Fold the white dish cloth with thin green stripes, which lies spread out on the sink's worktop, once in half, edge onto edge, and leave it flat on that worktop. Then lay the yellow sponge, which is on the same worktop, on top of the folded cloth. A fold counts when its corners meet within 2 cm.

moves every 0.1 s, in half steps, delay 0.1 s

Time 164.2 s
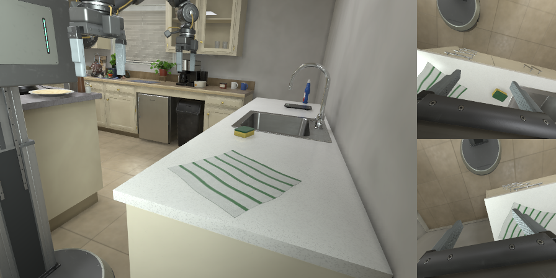C518 R437511395500600500537500593110e387408366 L475512515500600500537500593110e427422551

hold
R500504500 L500504500
R500514500e500514500 L500514500e500514500
R500528500e498530500 L500528500e498530500
R500542500e498542500 L498542500e500544500
R500552500e504548500 L500552500e502548502
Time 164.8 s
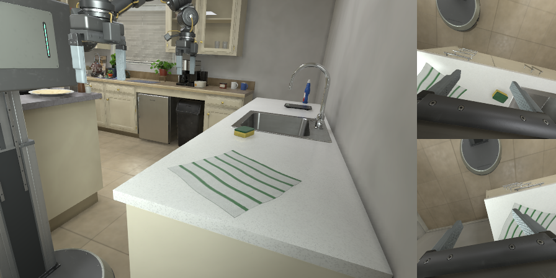C518 R437516395500600500537500593110e387411366 L475516515500600500537500593110e427425551

R500556500e506548498 L500556500e504550502
R500548498e502544498 L500548500e502544500
R500542498e500542500 L500542498e500542500
R498540500e498542500 L498538498e500542500
R498538500e498542500 L498538500e498542500
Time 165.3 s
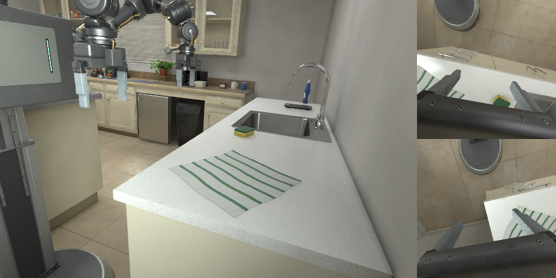C518 R437529395500600500537500593110e388423366 L475529515500600500537500593110e428437551

R500542500e498542500 L500542500e498542500
R500544500e500544500 L500544500e500544500
R500544500e500544500 L500544500e500544500
R500540500e498542500 L500540500e500542500
R500532500e496538500 L500532500e496538498
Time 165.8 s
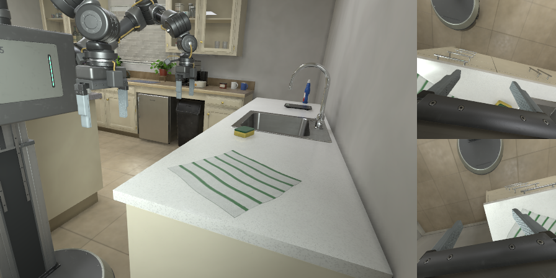C518 R437540395500600500537500593110e388435366 L475541515500600500537500593110e428449552

R500520500e494528500 L498520500e496528498
hold
hold
hold
hold
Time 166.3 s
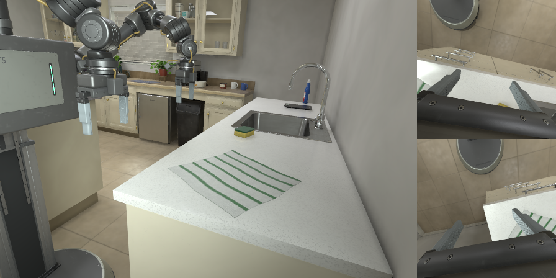C518 R437544395500600500537500593110e387440366 L475544515500600500537500593110e427454551

hold
R510504496504510500497
R522508493508524500490
R536512489512538500500 L500500498
R548514487514550498492
R554516484516556498500e528544445
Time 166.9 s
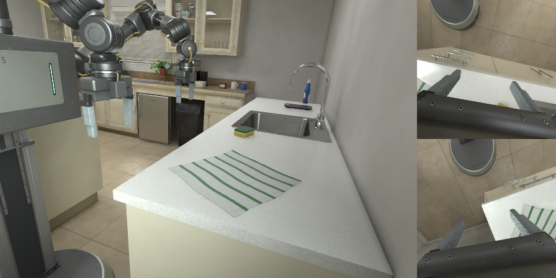C518 R441545394501600505551495586100e389443362 L475544516500600500537500593110e427454551

R556516484518558497492e528552437
R558516484520560497500
R557516482518560497493
R559514482518560497500 L500500500
R558514484518560497492
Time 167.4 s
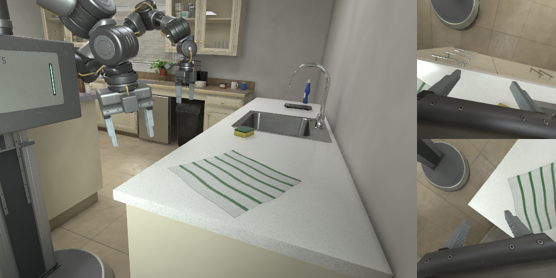C518 R456549390509598519587484546077e396456348 L475544515500600500537500593110e427454551

R559516482518560495500
R559516482518560495493
R559514482518560497500
R559514480518558497492
R559514480518560495500
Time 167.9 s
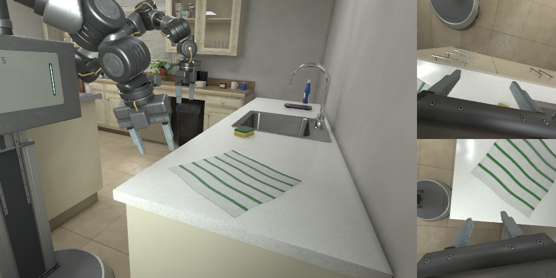C518 R472553385523594526597479490062e401467340 L475544515500600500537500593110e427454551

R559514480518560497493
R559514480518558497500
R559516478518560497492
R559516478518560495500
R559514478518560495493
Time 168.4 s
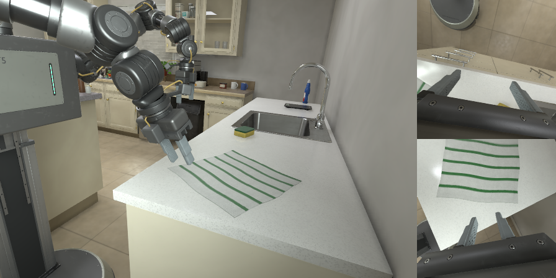C518 R488557380539589524577483438039e405478338 L475544515500600500537500593110e427454551

R557516478518560497500
R555518478518560497492
R555520478518560497500
R557524476516556498500
R565536476510536498500
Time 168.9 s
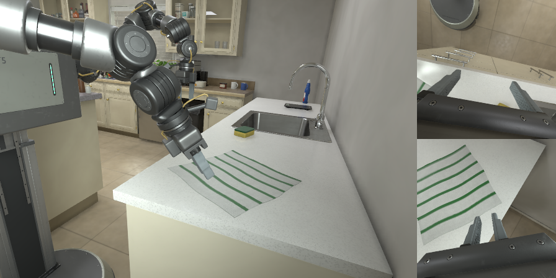C518 R503562374551585513532496405024e411489342 L475544515500600500537500593110e427454551

R571546474504514498500
R561544476
R546532485
R524516493
hold
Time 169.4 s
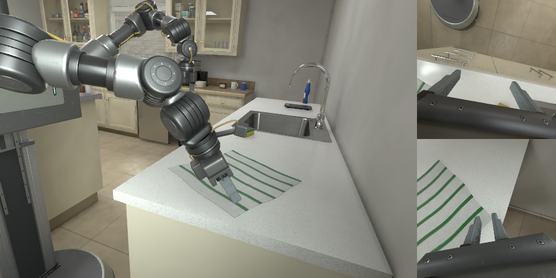C518 R519572368553584509516501401024e419504358 L476544515500600500537500593110e427454551

hold
hold
R502520498502500500500
R506540498504500500500
R506546500
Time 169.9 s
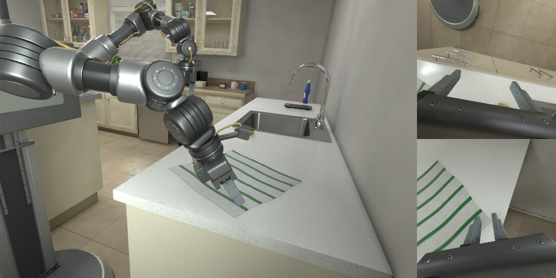C518 R520574368554584509516501401024e419507360 L475544515500600500537500593110e427454551

R504540500502500500500
R502530498502500500500
R500520500
R498514500
hold
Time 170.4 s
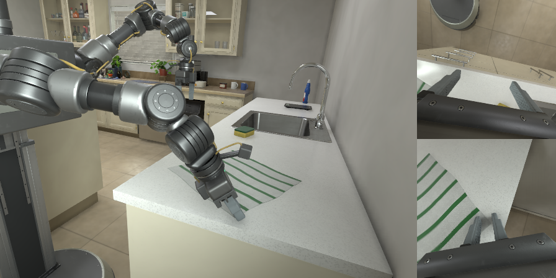C518 R521582368554583511516503401024e420514363 L475544516500600500537500593110e427454551

hold
R498510502500500502492
R498504506500500502485
R496504510
R496504510498500502484
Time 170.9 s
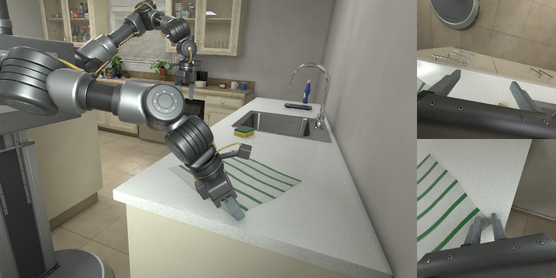C518 R521582368554583512516504401016e420514363 L475544515500600500537500593110e427455551

R496504508
R498504508
R498504506
hold
hold
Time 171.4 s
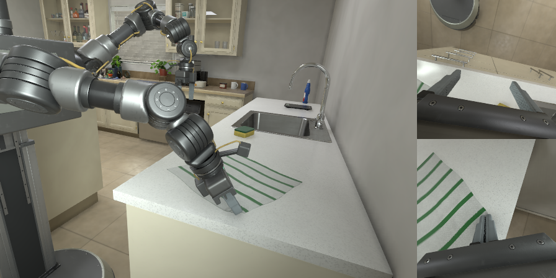C518 R521582370554583511516503401002e420513363 L475544515500600500537500593110e427454551

R492482514
R487458530498500500500
R485432542496500500500
R482420551496500500500
R480418561496498504500
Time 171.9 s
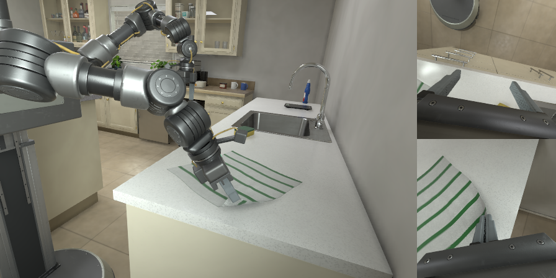C518 R519574375554584510516501401002e419506361 L475544515500600500537500593110e427455551

R480426567498498506500
R482430575498498508500
R480438577498496510500
R476448583498492510500
R469460589496486512500
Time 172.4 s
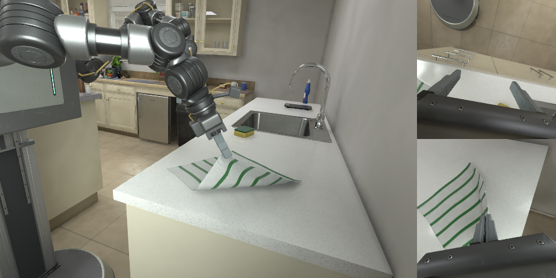C518 R514555393549587509518500402002e418491372 L475544515500600500537500593110e427454551

R455480587496478512500
R444494582496470510500
R438510568498466510500
R438520554498466508500e495478476
R449524542498470506500e495486476
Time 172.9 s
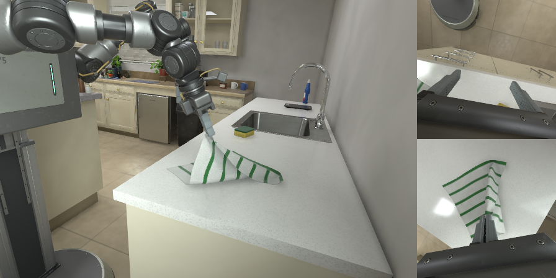C518 R502550415538591515538499408002e417485380 L475544516500600500537500593110e427454551

R465520527498478504500
R480512515
hold
hold
hold
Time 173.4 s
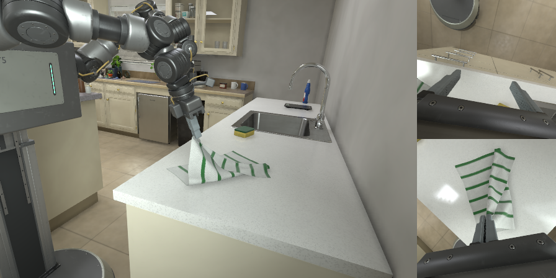C518 R493555422533592520552500415002e416483377 L475544516500600500537500593110e427454551

R500500500
hold
hold
hold
hold
